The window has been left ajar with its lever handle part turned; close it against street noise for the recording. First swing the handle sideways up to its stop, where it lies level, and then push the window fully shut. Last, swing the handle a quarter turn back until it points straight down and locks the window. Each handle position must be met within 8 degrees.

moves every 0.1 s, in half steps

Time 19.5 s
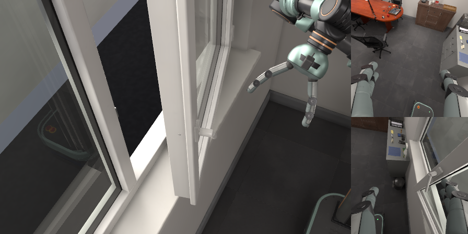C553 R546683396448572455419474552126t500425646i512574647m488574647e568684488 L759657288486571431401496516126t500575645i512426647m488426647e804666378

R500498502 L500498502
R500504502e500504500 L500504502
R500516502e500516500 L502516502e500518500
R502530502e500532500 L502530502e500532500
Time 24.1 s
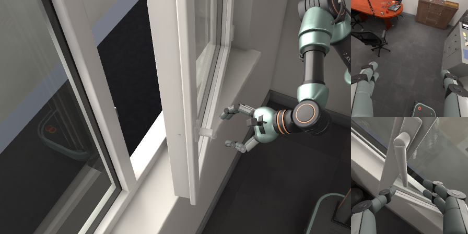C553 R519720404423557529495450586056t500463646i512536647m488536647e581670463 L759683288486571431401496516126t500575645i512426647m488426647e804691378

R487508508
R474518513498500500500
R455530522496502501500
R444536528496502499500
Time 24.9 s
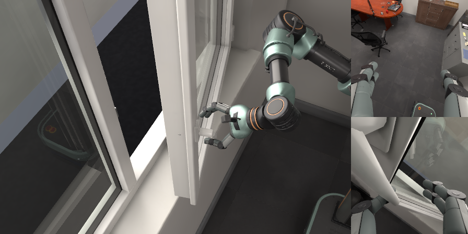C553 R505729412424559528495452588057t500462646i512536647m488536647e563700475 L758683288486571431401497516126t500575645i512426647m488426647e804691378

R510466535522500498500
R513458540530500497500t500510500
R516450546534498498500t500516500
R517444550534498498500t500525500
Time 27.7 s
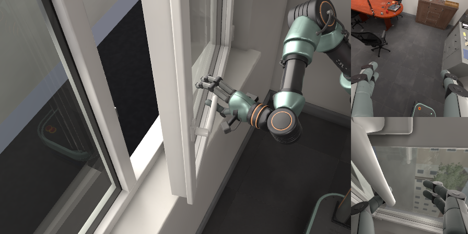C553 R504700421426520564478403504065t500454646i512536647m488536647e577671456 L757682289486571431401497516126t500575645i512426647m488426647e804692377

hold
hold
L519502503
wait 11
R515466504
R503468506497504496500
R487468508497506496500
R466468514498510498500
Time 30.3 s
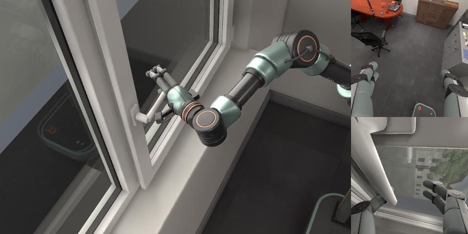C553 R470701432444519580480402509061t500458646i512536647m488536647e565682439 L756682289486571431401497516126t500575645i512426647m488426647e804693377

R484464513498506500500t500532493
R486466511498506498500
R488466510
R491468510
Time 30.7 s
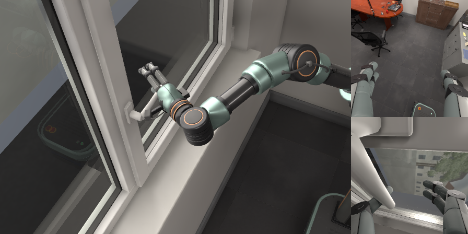C553 R466700434448519583480403510063t500456646i512536647m488536647e563686432 L758683288486571431401497516126t500575645i512426647m488426647e804692378

R499468508496500503500 L507500505
L513500504
hold
R519468503t500520497i500505500m500505500
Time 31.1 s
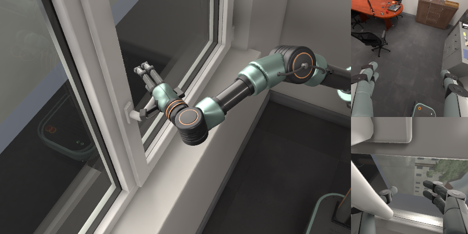C553 R463701435447517583481402508052t500467644i512536647m488536647e562687432 L756682289487571431401497516126t500575645i512426647m488426647e804692378

R517480507t500508501i500513500m500513500
R516494509494502501500t500504502i500513500m500513500 L516502501
R519512507499502506500t500502502
R522534500504500511500t500500502
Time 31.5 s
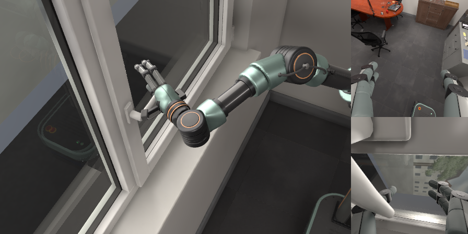C553 R464701435447513584487401507066t500465646i512548647m488548647e561687433 L758683288486571431401497516126t500575645i512426647m488426647e804692378

R526558485507500517500t500496501
R524574474512502520500t500488500
R514576473511502518500t500486499
R502570486506502513500t500488499
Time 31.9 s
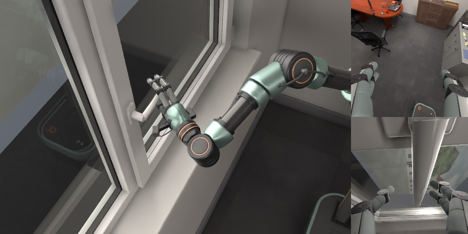C553 R469713431447498585502400499076t500456646i512549647m488549647e559692430 L759683289486571431401496516126t500575645i512426647m488426647e804691378

R492560503499502506500 L500498500
R491546518490502504500
R488546514478500504500
R485554507468500505500i500491502m500488502 L499496506
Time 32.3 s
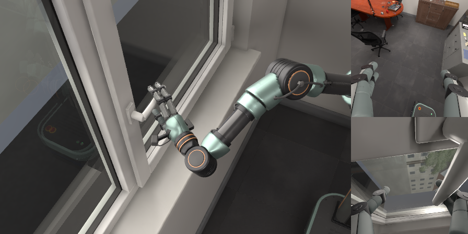C553 R468721430447499585508400504097t500449646i512562644m488565644e557696427 L760683288486571431401496516126t500575645i512426647m488426647e804692378

R482560499463500506500i500484503m500481503
R477564498462500504500i500479504m500474504 L487492508
R473564494461498507500i500476504m500470504
R474562490463498506500i500473504m500467503
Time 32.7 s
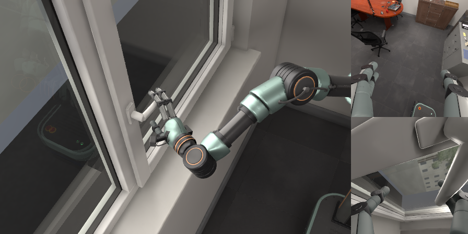C553 R466727426446517582514405529100t500449646i512564643m488567643e558697423 L761684288486571431401496516126t500575645i512426647m488426647e804691378

R477558484463498506500i500471504m500465503 L485492507
R480552475461496507500i500470503m500464501
R481548469459494507500i500470503m500464501
R480546465461496507500i500471502m500465500
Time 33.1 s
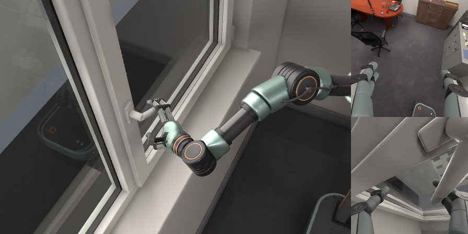C553 R464731422443532576519415550091t500449646i512556645m488558645e559696422 L761683289486571431401496516126t500575645i512426647m488426647e804691378

R479544459463498506500i500473501m500466499
R476540451463498508500m500467498
R475536447461498511500m500468498
R475532445463498510500
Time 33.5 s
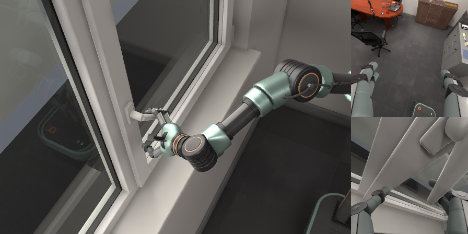C553 R462734415438547563524436573083t500449646i512547646m488551646e560694421 L761683290486571431401496516126t500575645i512426647m488426647e804691378

R474526444465498508500i500480501m500469497
R476522439465498508500i500482501
R475518437463496510500
R476512439465496510500i500483501
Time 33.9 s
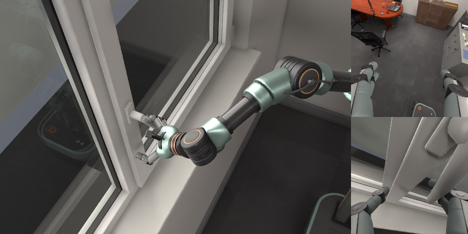C553 R459735408433557548528459587083t500449646i512547647m488550647e561692422 L760682291486571431401496516126t500575645i512426647m488426647e804691377

R475506439467498512500i500483501
R475502437467498512500i500484501
R477498437467496512500
R477494439470494513500i500484501
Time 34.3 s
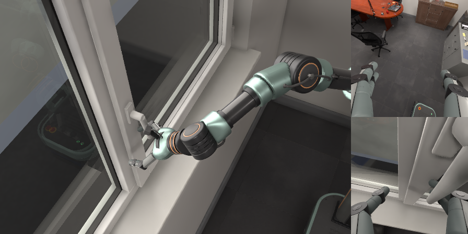C553 R455734401427560532530485594083t500449646i512548647m488550647e561691425 L760682291486571431401496516126t500575645i512426647m488426647e804691378

R481492446475496510500i500485501
R484494454483498507500
R489496461490498504500i500485500 L493504483
Ri500486500
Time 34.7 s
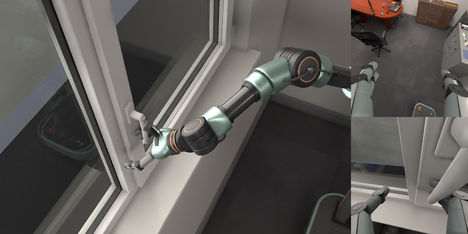C553 R453732398423559524530500596083t500449646i512548647m488551646e561689428 L760682291486571431401496516126t500575645i512426647m488426647e804691378

Rm500469497
hold
R492500467t500496500i500491501m500472498
R501500482t500488500i500501503m500480502
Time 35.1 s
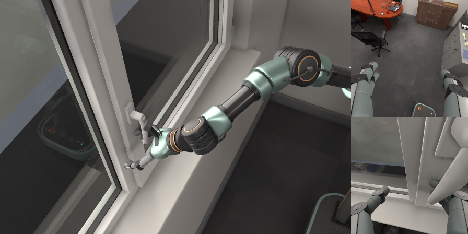C553 R453732398423559523529501596085t500448646i512548646m488552646e561689428 L760682291486571431401496516126t500575645i512426647m488426647e803691378

R512498498t500488500i500505503m500483503
R537484512i500507502m500485503
R562468520500500498500i500507501m500488503
R586444516i500508498m500492501
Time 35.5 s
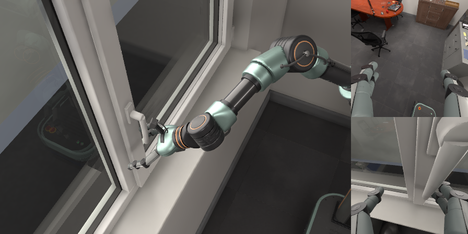C553 R457731399423559522527500596098t500437646i512555649m488549649e563685441 L758683288486571431401497516126t500575645i512426647m488426647e804691378

R598428506i500506498m500498501
R589432499i500505498m500514498
R570446494500500498500m500519497
R543466493m500516497
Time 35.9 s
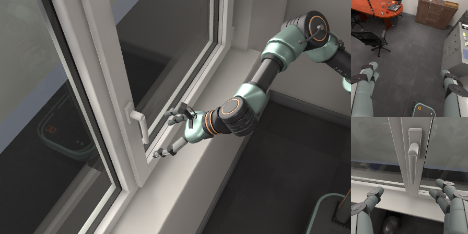C553 R475718400423559522528501596102t500436646i512562647m488550650e570677450 L760683289486571431401496516126t500575645i512426647m488426647e804691378

R521482492m500510498
R507492495
R504496497 L503498504
hold
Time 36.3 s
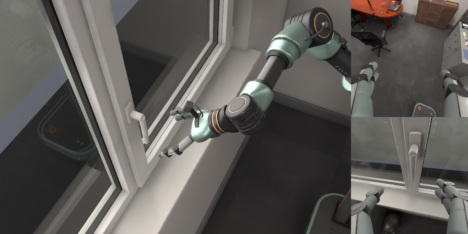C553 R479715399423560522528500596109t500436646i512563647m488562647e572675450 L758683288486571431401497516126t500575645i512426647m488426647e804691378

R505496503500500500500 L505498503
hold
hold
hold
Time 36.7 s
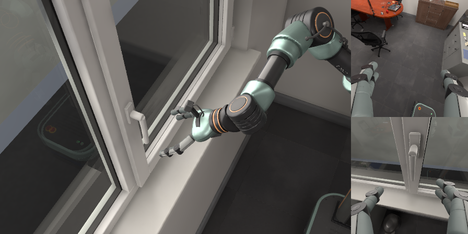C553 R480715399423560522528500596109t500436646i512563647m488563647e572675450 L759683288486571431401496516126t500575645i512426647m488426647e804691378

hold
hold
hold
hold
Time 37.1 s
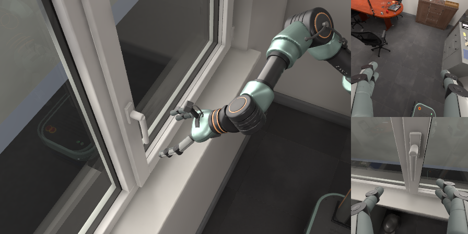C553 R480715399423560522528500596109t500436646i512563647m488563647e572675450 L759683288486571431401496516126t500575645i512426647m488426647e804691378

L503500504
hold
hold
hold
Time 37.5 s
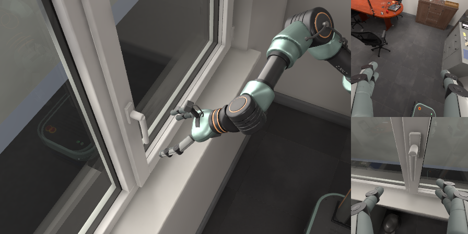C553 R480715399423560522528500596109t500436646i512563647m488563647e572675450 L759683288486571431401496516126t500575645i512426647m488426647e804691378

hold
hold
hold
hold
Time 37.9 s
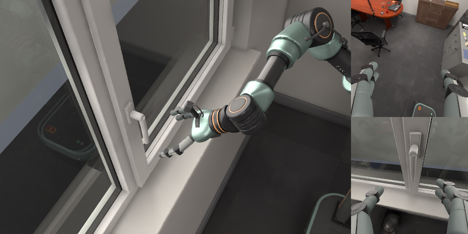C553 R480715399423560522528500596109t500436646i512563647m488563647e572675450 L759683288486571431401496516126t500575645i512426647m488426647e804692378

done
